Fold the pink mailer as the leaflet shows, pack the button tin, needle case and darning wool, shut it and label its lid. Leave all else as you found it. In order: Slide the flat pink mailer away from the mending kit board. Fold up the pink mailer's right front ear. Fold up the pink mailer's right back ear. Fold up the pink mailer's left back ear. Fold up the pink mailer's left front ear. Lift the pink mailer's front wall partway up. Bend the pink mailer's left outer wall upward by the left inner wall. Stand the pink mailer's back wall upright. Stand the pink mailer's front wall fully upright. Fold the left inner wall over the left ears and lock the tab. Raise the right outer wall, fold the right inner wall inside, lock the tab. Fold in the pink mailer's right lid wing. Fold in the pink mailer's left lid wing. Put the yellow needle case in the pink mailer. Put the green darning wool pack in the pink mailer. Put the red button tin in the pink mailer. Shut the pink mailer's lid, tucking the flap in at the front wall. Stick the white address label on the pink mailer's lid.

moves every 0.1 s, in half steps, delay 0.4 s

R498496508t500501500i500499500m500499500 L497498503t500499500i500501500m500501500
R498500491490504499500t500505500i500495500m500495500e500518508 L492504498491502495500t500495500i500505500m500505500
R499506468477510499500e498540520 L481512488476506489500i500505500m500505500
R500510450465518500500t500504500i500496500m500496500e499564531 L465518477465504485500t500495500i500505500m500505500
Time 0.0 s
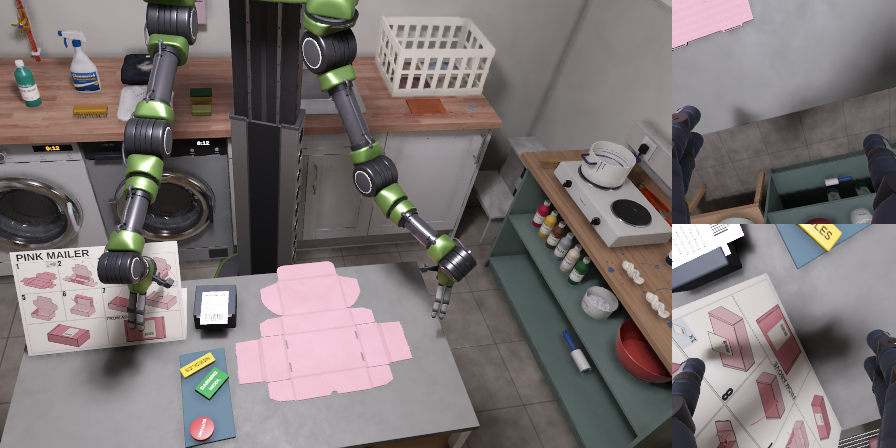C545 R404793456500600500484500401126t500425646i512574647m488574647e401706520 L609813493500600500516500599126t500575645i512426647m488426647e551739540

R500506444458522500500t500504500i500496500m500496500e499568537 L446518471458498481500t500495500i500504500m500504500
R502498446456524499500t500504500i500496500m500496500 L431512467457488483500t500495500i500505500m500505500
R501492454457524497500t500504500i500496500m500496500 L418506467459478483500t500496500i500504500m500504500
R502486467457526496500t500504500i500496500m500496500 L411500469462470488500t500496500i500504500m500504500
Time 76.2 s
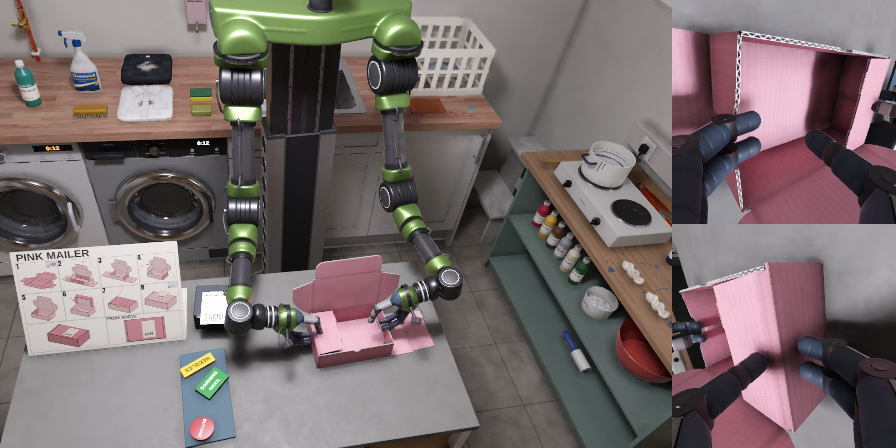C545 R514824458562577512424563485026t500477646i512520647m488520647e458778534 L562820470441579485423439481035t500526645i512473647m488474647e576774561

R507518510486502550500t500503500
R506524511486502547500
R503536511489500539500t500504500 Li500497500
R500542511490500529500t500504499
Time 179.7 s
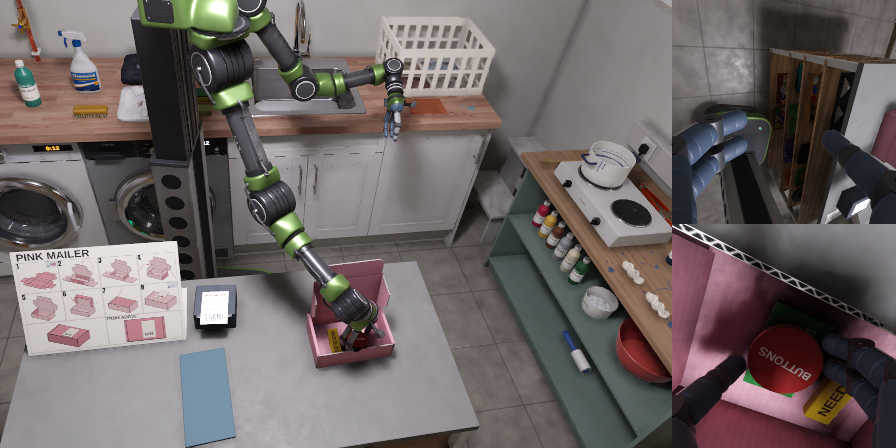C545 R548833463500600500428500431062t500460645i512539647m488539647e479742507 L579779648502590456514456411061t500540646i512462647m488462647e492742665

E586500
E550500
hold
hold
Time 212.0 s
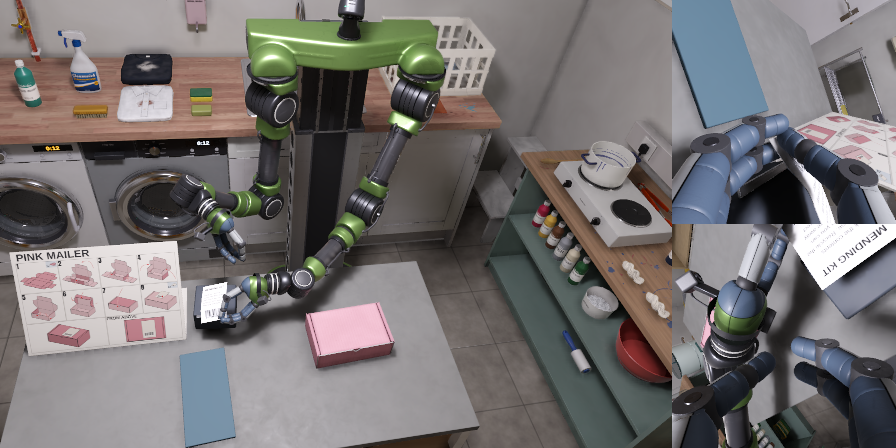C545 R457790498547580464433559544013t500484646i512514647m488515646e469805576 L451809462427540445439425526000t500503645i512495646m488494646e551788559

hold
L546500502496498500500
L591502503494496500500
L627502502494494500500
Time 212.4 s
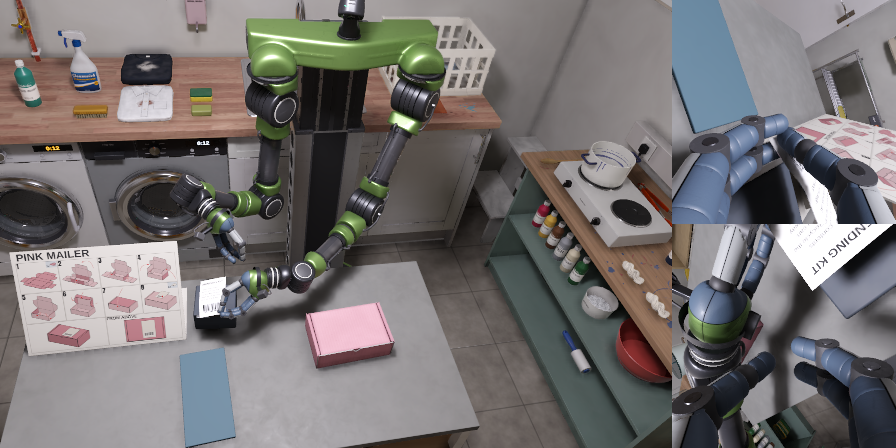C545 R457790498547580464433559544013t500484646i512514647m488515646e469805576 L451806462427540445439425526000t500503645i512495646m488494646e552788559

L637500501494494500500
L638500499494494498500t500495498i500504499m500502500
L638502499492494499500t500494497i500505498m500503499
L638502499492494499500t500493497m500504499
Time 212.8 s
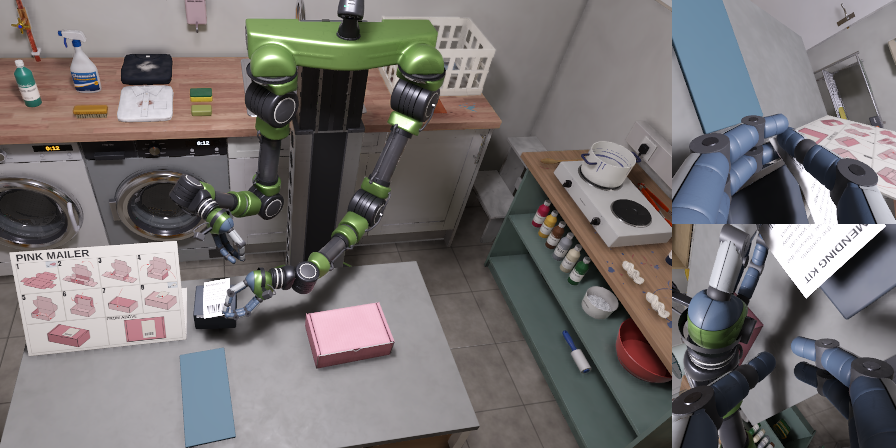C545 R457790498547580464433560544013t500484646i512514647m488515646e469805576 L459806462427539444439426527000t500503645i512495646m488494646e558793563

R506500500500498500500 L638504499492494499500t500493496i500506497m500505498
R537502487502490502500 L638502499494494498500t500492495i500507497m500506497
R574506470502480504500 L638502499494494498500t500492495
R603510457502472506500 L638502499494494498500t500492496m500506497
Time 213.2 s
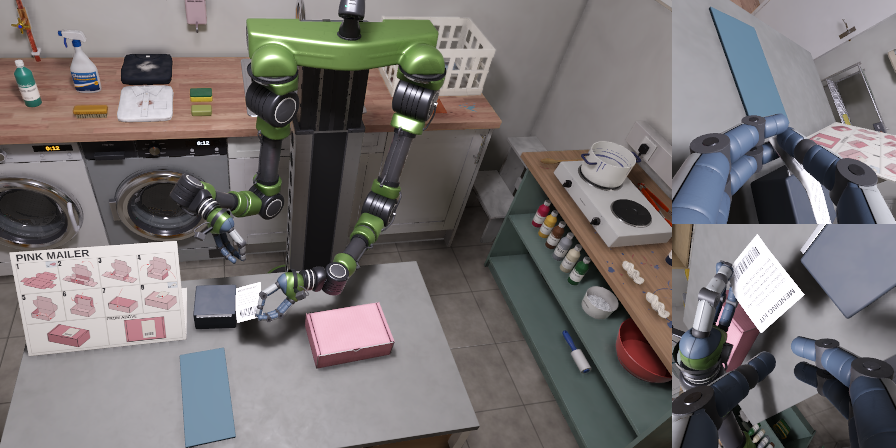C545 R457790498547580464433560544013t500484646i512514647m488515646e469805576 L483806461430538440437427528000t500503645i512495646m488494646e569798570

R614510452502470506500 L640504499494494498500
R616510452502468506500 L638502499492494499500
R616510452502468504500 L639502501492494499500m500506498
R616512452502468504500 L639502501494494498500
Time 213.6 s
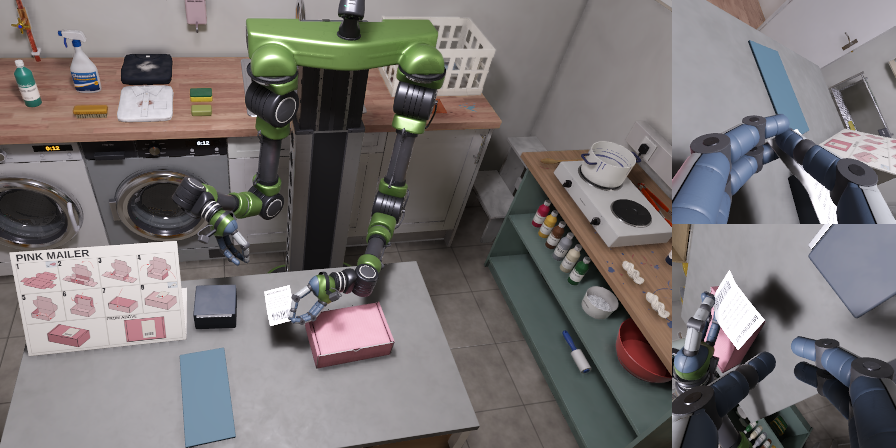C545 R464790495549581468429558540013t500484646i512514647m488515646e469805575 L506807461432536436436429528000t500502644i512495646m488495646e576801576

R616510452502470504500 L638502499494494498500
R616510452502470504500 L638502499494494498500
R616510452502470504500 L630502499494494498500
R616512452502470504500 L592502500
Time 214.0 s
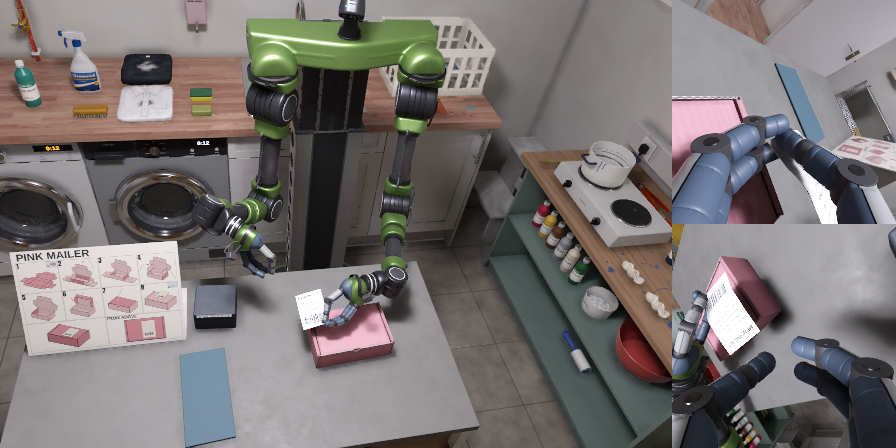C545 R483793487551583479421555527013t500484646i512514647m488515646e469804568 L529807460434533432434430529000t500502644i512495646m488495646e582802579

R616510452500470504500 L550500502
R616510452500472504500
R609510455500474504500 L502498502
R578506470500482502500
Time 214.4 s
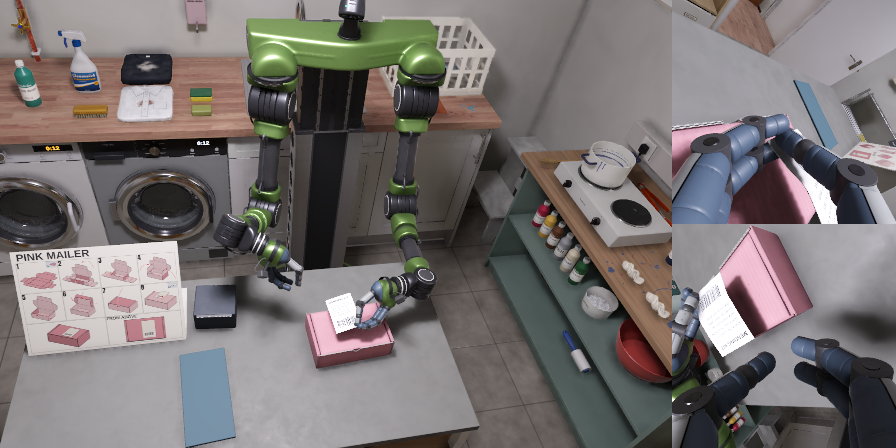C545 R502795479551585490416552514013t500484646i512514647m488515646e471802558 L551808460437532429433432529000t500502644i512495646m488495646e586802579

R543502484500490500500
hold
hold
hold
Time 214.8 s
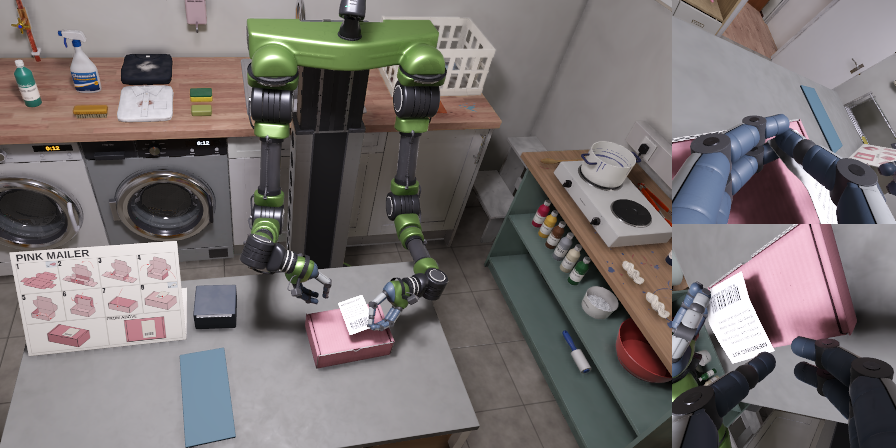C545 R521797471550587499413550500013t500484646i512514647m488515646e476798547 L555808459437532429433432529000t500502644i512495646m488495646e586802579

hold
hold
hold
R496500502
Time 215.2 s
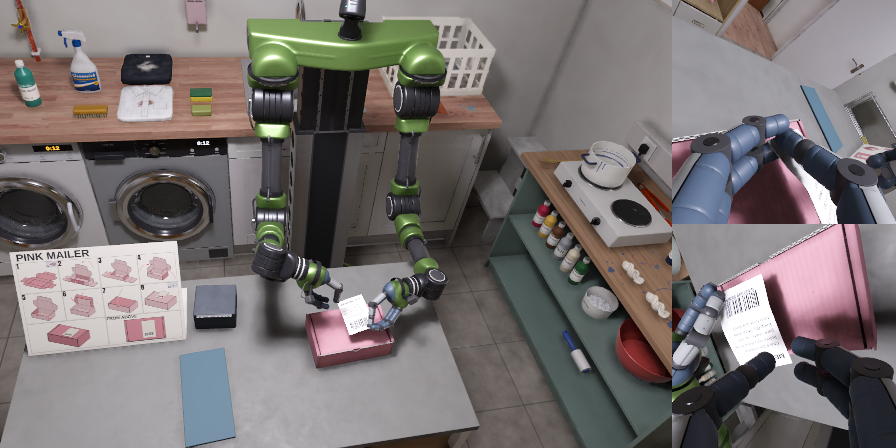C545 R524797470550587500414550498013t500484646i512514647m488515646e476798546 L555808459437532429433432529000t500502644i512495646m488495646e586802579

hold
L498500502
hold
R500498502
hold
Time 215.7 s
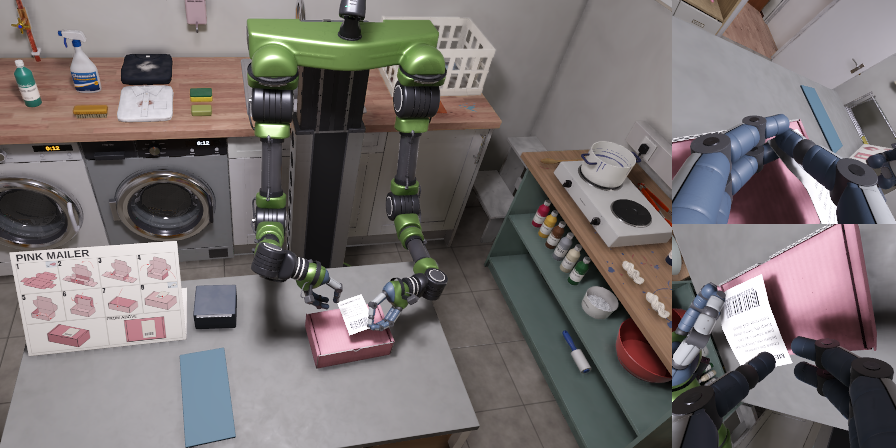C545 R524797470550586500414550498013t500484646i512514647m488515646e476798546 L555808459437532429433432529000t500502644i512495646m488495646e586802579

hold
L500510500498504500500
R504500504 L500522500498508500500
R529504510500498500500 L502532500500512500500
R555508516500498502500 L502532500500512500500
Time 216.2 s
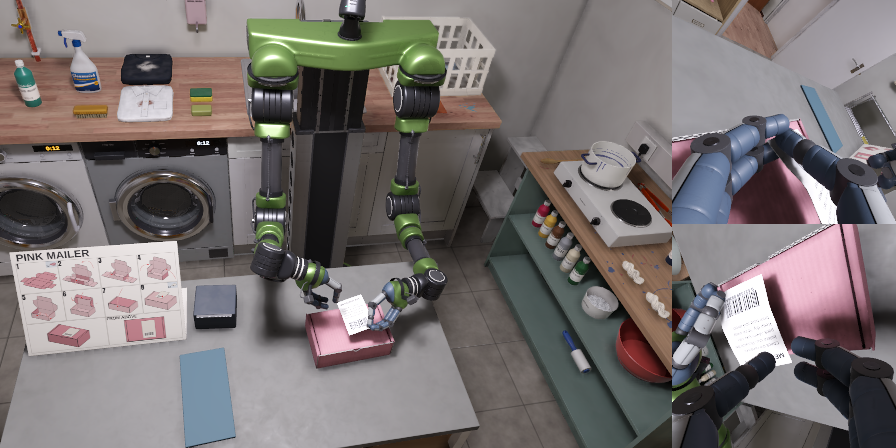C545 R524797470550586500414550498013t500484646i512514647m488515646e476798546 L555808459437532429433432529000t500502644i512495646m488495646e586802579

R578512522500496502500 L502522500
R582514525500496504500
R570510522
R552508518
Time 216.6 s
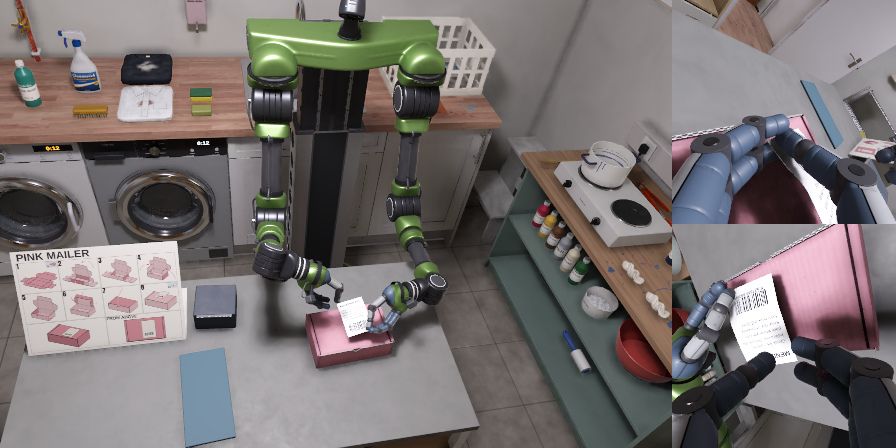C545 R528798471550587501414550497013t500484646i512514647m488515646e477798546 L555813459434531432434432533000t500502644i512495646m488495646e587801576

R537504513
R529506510
R521514506500498500500
R510522505
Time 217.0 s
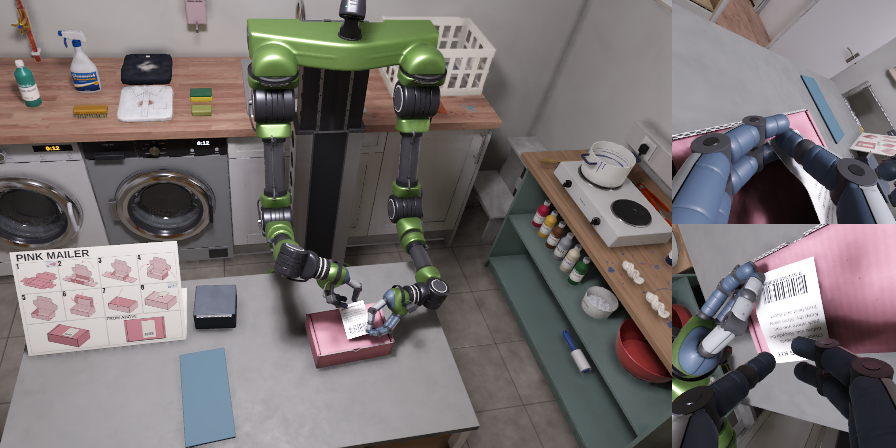C545 R540800474548588502413548496013t500484646i512514647m488515646e481799548 L555815459433531433435432534000t500502644i512495646m488495646e588801575

R504530502
R500536502
R498544502
R498552502
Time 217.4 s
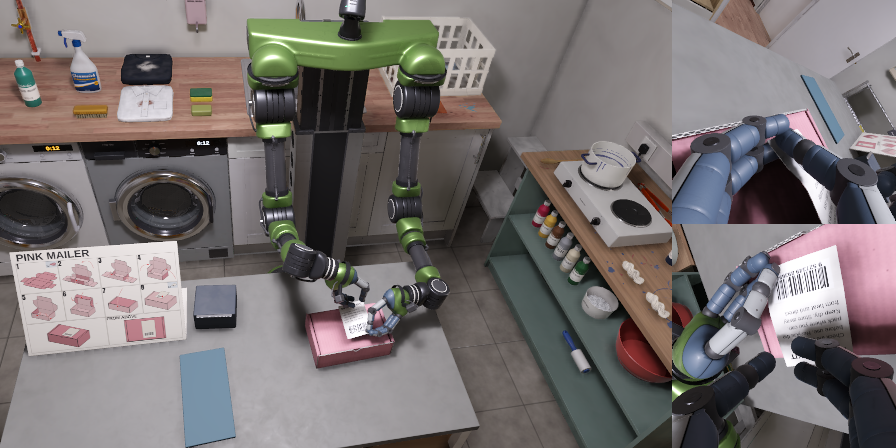C545 R544802475548588502413548495013t500484646i512514647m488515646e482799549 L555815459433531433435432534000t500502644i512495646m488495646e588801575

R498554502500500498500
R500552502
R498548502498500496500
R498542502
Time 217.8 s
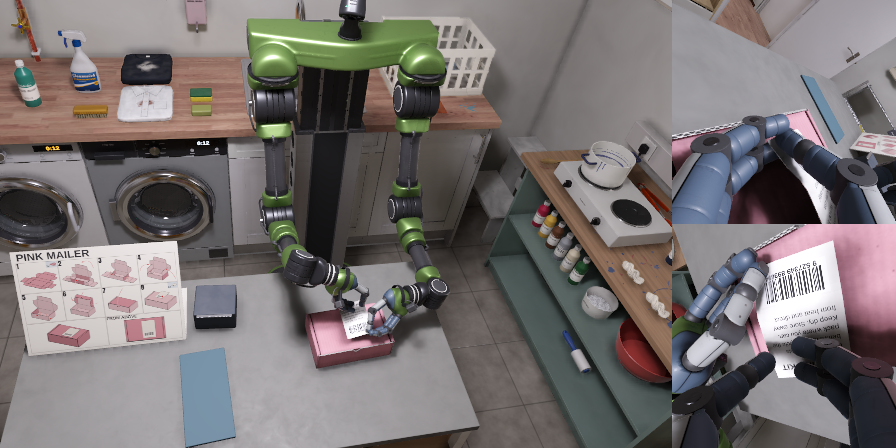C545 R544810475548588502413548495013t500484646i512514647m488515646e482800551 L555814459433531433435432534000t500502644i512495646m488495646e588801575

R498528502
hold
Ri500503501
Rm500505502 Lt500494497i500505498m500505498
